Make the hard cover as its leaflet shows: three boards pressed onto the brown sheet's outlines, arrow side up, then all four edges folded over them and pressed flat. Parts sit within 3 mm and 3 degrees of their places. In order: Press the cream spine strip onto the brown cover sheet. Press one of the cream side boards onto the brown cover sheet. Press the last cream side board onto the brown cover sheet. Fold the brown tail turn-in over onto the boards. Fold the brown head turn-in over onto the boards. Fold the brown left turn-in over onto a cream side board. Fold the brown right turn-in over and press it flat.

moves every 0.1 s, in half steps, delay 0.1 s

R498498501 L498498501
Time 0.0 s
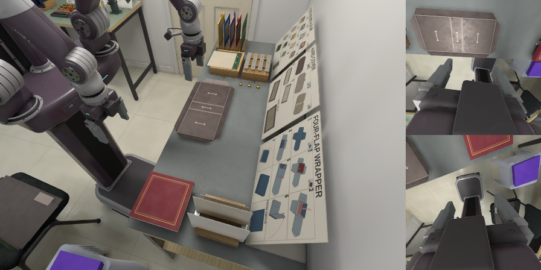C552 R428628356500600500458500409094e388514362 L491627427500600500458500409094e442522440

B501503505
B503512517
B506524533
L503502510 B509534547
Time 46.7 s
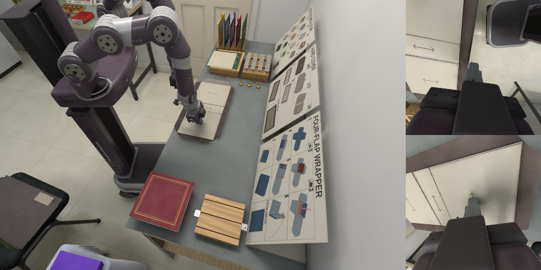C552 R494697420518596522471526408000e472573408 L472690460503600499405504530000e458565467

L502538501
L504524501
L510508497
L517496495
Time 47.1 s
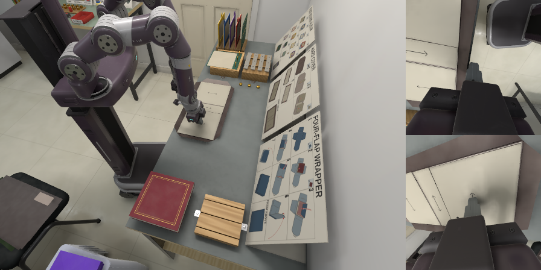C552 R494697420518596522471526408000e472573408 L474696460503600499405504530000e460570467

L523488493
Re501514504 L529486491e511490496
L534488489
L538496486
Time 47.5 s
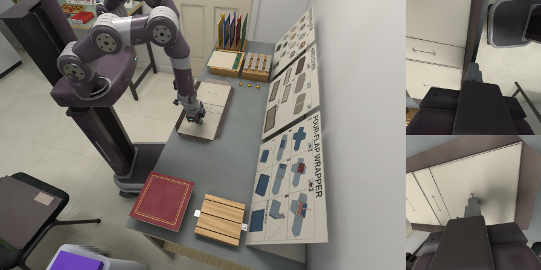C552 R494697420519596522471526408000e472573408 L478693459503600499405503530000e461568467

L534504489
L529508491
L523510493
L517514495
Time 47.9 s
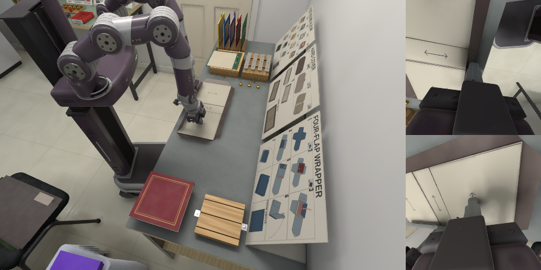C552 R494697420518596522471526408000e472573408 L484695457503600499405503530000e463571467

L510518497
L504520499
L500514500
hold
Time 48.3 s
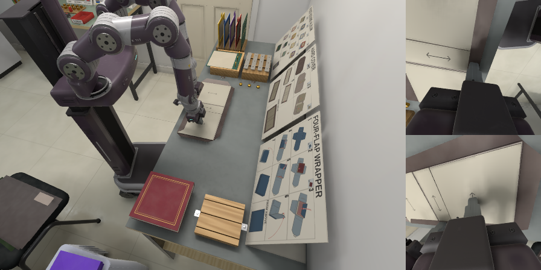C552 R494697420519596522471526408000e472573408 L485696456504600499405504530000e464573466

hold
L500510500
L500488500
L508462498
R498516501 L538450488499500496500
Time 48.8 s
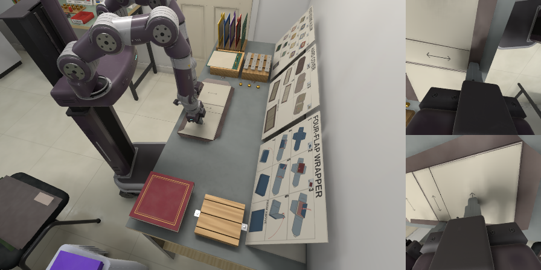C552 R494697420518596522471526408000e472573408 L485694456503600499405504530000e463570467

L568458477498500492500
L591476470496500489500
L603490467496500489500
L607494465496500489500
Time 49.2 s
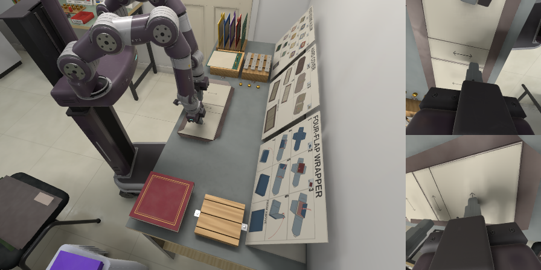C552 R494697420518596522471527408000e472573408 L501687451510599497405510529000e465570467

L607496465496500487500
L607496467495500485500
L603496468496500487500
L582502473496500489500
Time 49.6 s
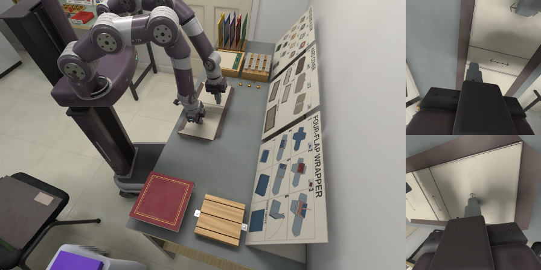C552 R494697420518596522471527408000e472573408 L525686444518598494406519529000e471582467

L557510481497500490500
R498516501498500501500 L531508491
L510504497
hold
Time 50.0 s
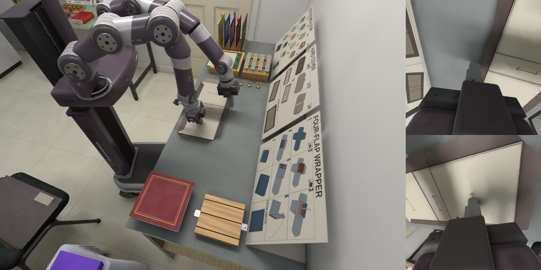C552 R494697420518596522470526408000e472573408 L535687441522597493407523529000e472589467

hold
hold
hold
L500520500
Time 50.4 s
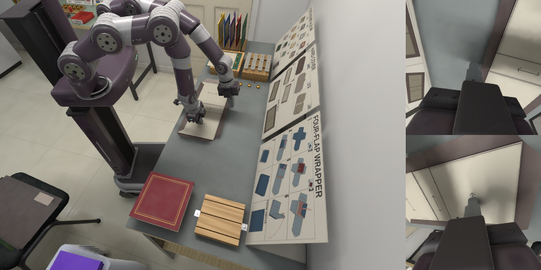C552 R494697420518596522471526408000e472573408 L535688440523597493407524529000e472589467

L498540501500498500500
L497540503
L493526504
L489510504499500498500
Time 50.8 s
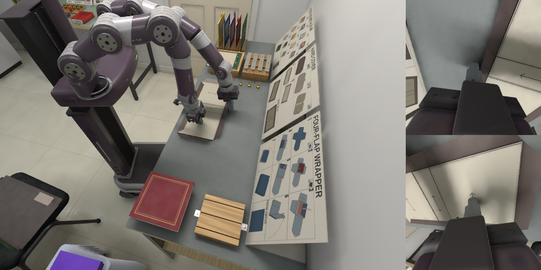C552 R494697420518596522471526408000e472573408 L534695441523597493407524528000e473595466

L487496504
L483490505
L481490506
L477492507
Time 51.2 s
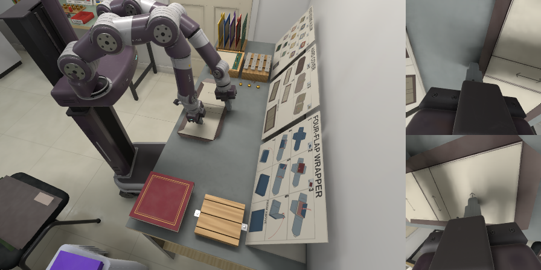C552 R494697420518596522471526408000e472573408 L532693442524597493407525528000e472590466

L475494508
L473500508
L471506509
L473512508
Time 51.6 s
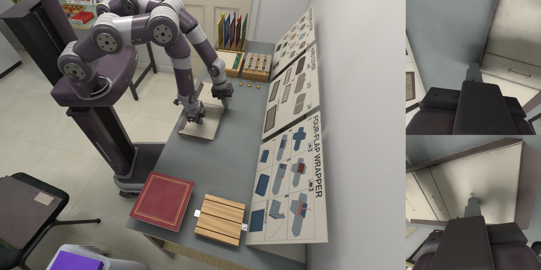C552 R494697420518596522471526408000e472573408 L526692443524597493407525528000e471585467

L479514506
L487516504
L490518503
L496522501
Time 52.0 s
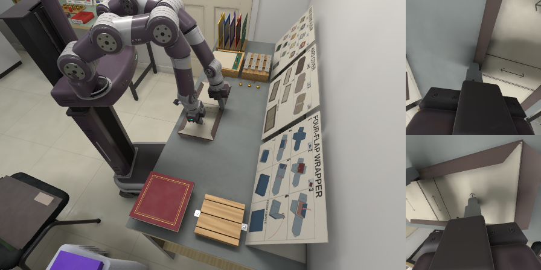C552 R494697420518596522471526408000e472573408 L524695444524597493407525528000e470585466

L498522501
L500514500
hold
L500514500
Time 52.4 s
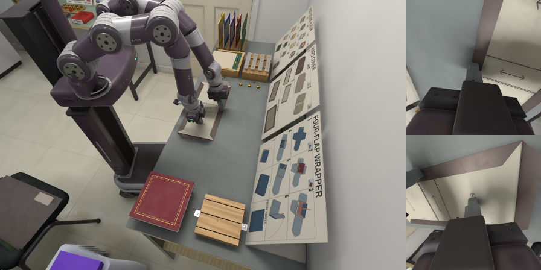C552 R494697420519596521471526408000e472573408 L524696444524597493407525528000e470587466

L500510500
L501488502
L500462508
L498450536501500504500
L494458571502500508500
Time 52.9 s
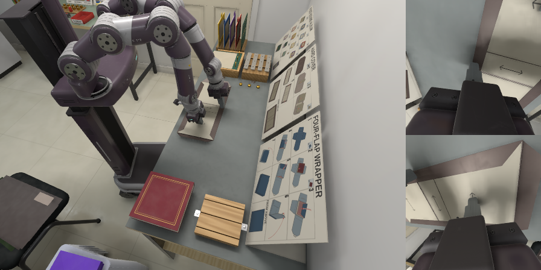C552 R494697420518596522471526408000e472573408 L524690448522597493407523528000e470580469

L493476594503500510500
L493492607503500510500
L492498611504500511500
L492498609504500511500
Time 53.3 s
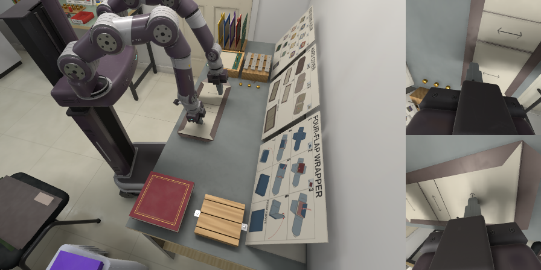C552 R494697420518596522471526408000e472573408 L522686470515599495406516529000e472574482

L492498609505500509500
L490498610505500511500
L492498609504500511500
L493498607503498510500
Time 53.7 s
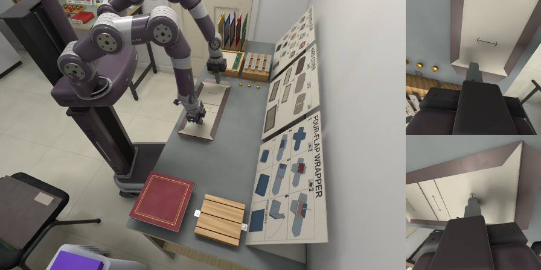C552 R494697420518596522471526408000e472573408 L520686494508600497405508529000e474573496

L493506586504498507500
L495512560504500505500
L497508530
L499502509502500501500
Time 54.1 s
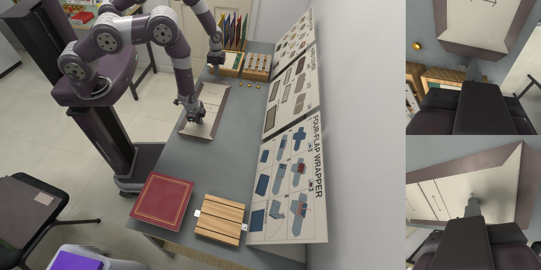C552 R494697420518596521471526408000e472573408 L519688508504600498404504529000e475575505

hold
hold
hold
hold
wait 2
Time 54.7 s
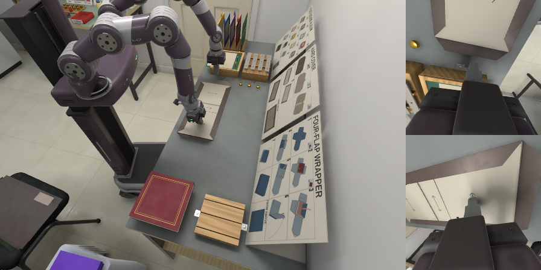C552 R494697420518596521471526408000e472573408 L519688508504600499404504529000e475575505

hold
L502520499
L502540499
L499538498
L499524496
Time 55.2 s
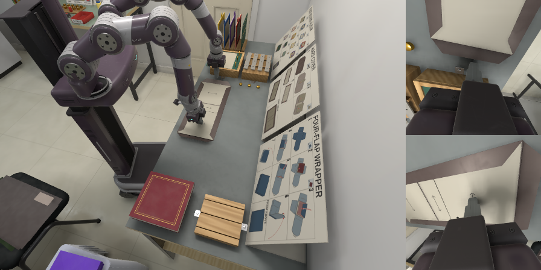C552 R494697420518596521471526408000e472573408 L519694508503600499404503529000e476581505

L496508489
L494496481
L493488477
L490488474
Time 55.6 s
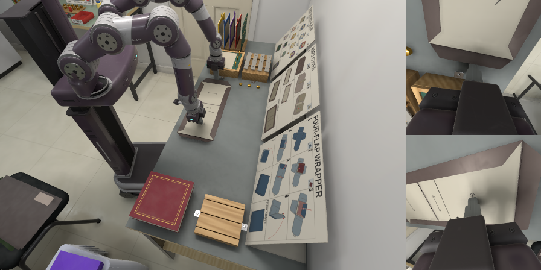C552 R494697420518596521471526408000e472573408 L518694504504600499404504529000e476580502

L489490472
L491494469
L491500471
L492506473
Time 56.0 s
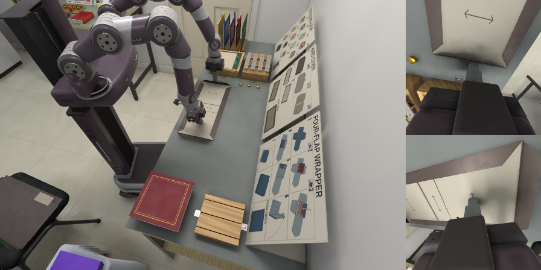C552 R494697420518596521471526408000e472573408 L516693498504600499404504529000e475578498

L494510481
L496514487
L498520492
L499524496
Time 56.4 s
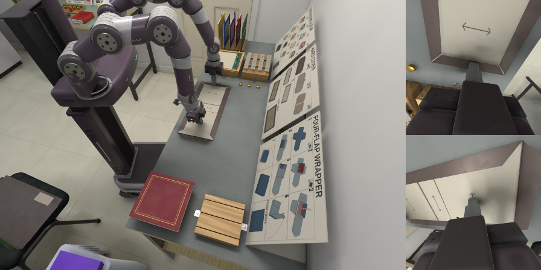C552 R494697420518596521471526408000e472573408 L515696495503600499404504529000e476581496

L500518500
R498512501
R498494501
R497472497
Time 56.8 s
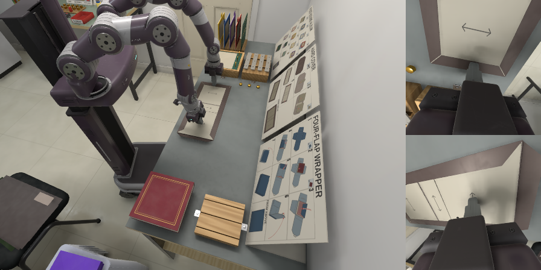C552 R493696420518596521471526408000e471572408 L515696495503600499404504529000e476581497

R494452481
R488450460 L498518501
R480472435
R474496416
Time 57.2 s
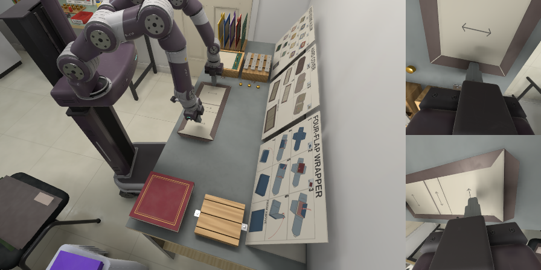C552 R491687412518596521471526408000e468564401 L515696495504600499404504529000e476581496

R470506409
R471508413
R478506427
R483504445
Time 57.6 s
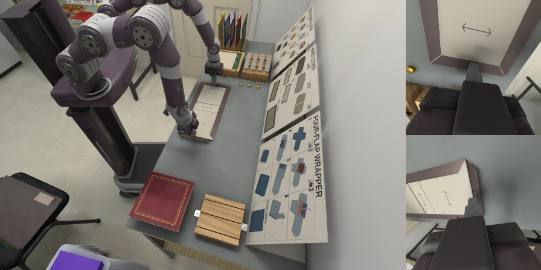C552 R485689393518596522471527408000e466564384 L515696495504600499404504529000e476581497

R491502469
hold
hold
hold
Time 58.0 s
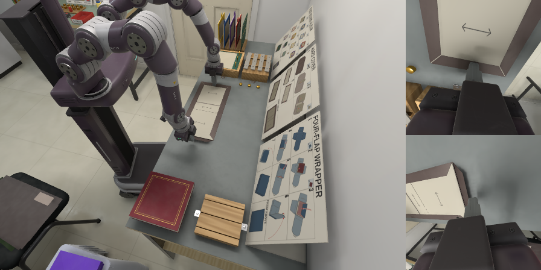C552 R484689389518596521471526408000e465565381 L515696495504600499404504529000e476581497

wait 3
R502500501
R504500501
hold
hold
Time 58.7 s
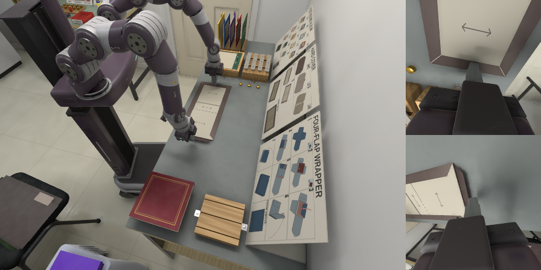C552 R484689389518596521471526408000e465565381 L515696495504600499404504529000e476581497

hold
R502520501
R505538503
R506536505
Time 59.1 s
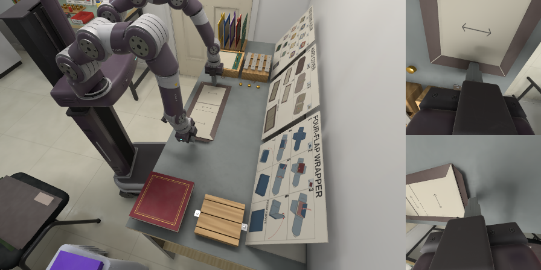C552 R484694389518596521471526408000e466569380 L515696495504600499404504529000e476581497

R504522507
R504508511 L496518501
R505498517
R507492523
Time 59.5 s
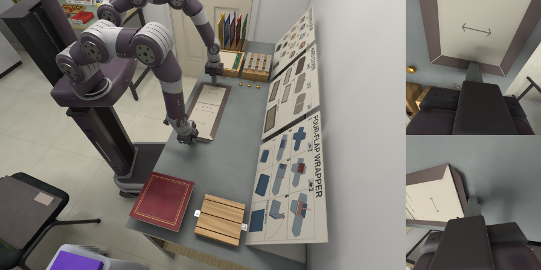C552 R486696392518596521470526408000e468572382 L516696495504600499404504529000e476581496

R508488527
R511492534
R512494534
R510498533
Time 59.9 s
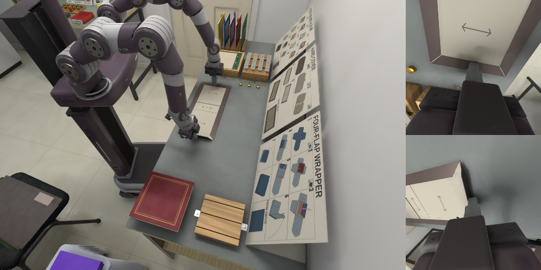C552 R488695399518596521470525408000e469570388 L516696495504600499404504529000e476581496

R510500533
R509506531
R508510525
R505514515
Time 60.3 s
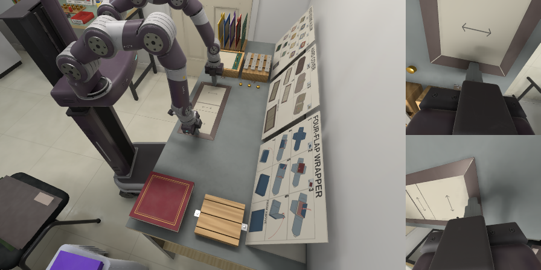C552 R490696404518596521470525408000e470571394 L516696495504600499404504529000e476581496

R502518506
R501516504
hold
hold
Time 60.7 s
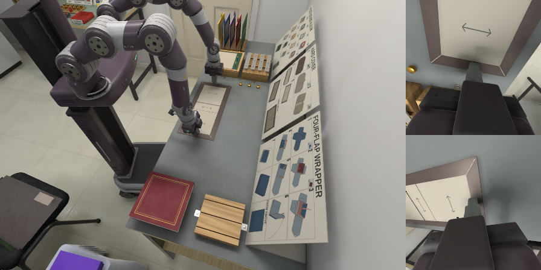C552 R490696404518596521471525408000e470572394 L516696495504600499404504529000e476581496

hold
hold
R501494504 L496498501
R499472504500500500510 L494474502501500502510
R494446506 L492444500500500500509
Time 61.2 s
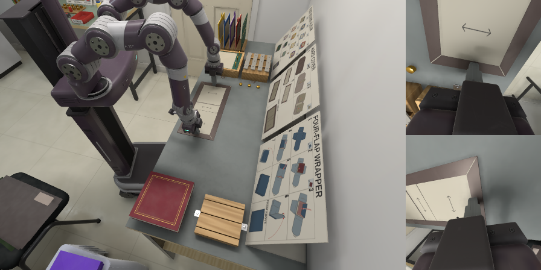C552 R490693405518596521471525408010e470569395 L516693495503600499404503529010e475578496

R480428508502500499532 L482424501500500500531
R463426516 L463422503
R453430523500500500536 L449424505500500500540
R450432528 L443426505500500500535
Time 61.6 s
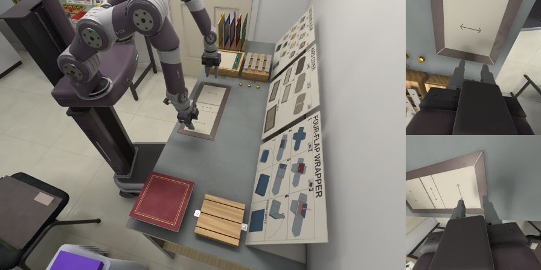C552 R482676409518596521470526408076e462554397 L507676496505600499404505529064e468562497

R448436528501500502522 L441430505499500502540
R455446524 L449442505499500502519
R465460517 L459458504
R480480510 L478478503
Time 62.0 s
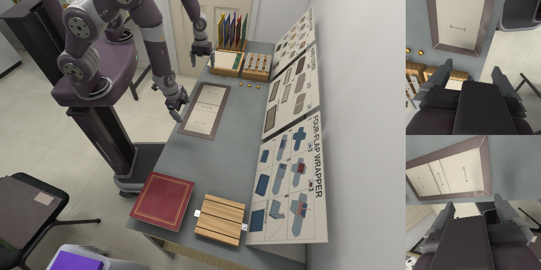C552 R475666413518596521470526408094e453542402 L498665496504600499404505529094e459549498

hold
L500498500
hold
hold
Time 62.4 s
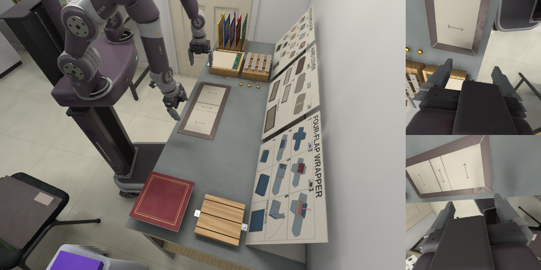C552 R474666414517596521470526408094e452541402 L498664496503600499404504529094e459548498

hold
R496498499 L496498499
R493498498 L494498500
hold
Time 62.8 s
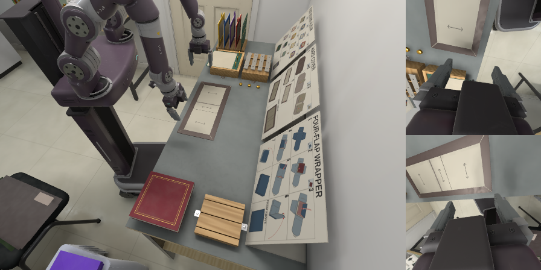C552 R474665413517596521470526408094e452541402 L497664496503600499404504529094e458548498

L498500501
hold
hold
hold
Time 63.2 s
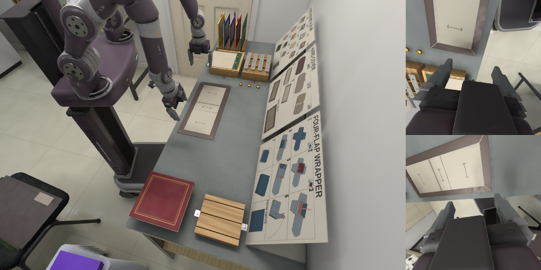C552 R474665413517596521470526408094e452541402 L497664497503600499404504529094e458548498

hold
hold
hold
hold
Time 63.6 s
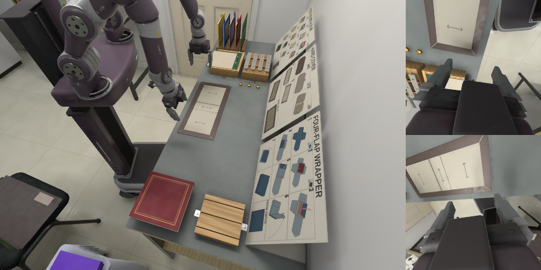C552 R474665413517596521470526408094e452541402 L497664497503600499404504529094e458548498

done
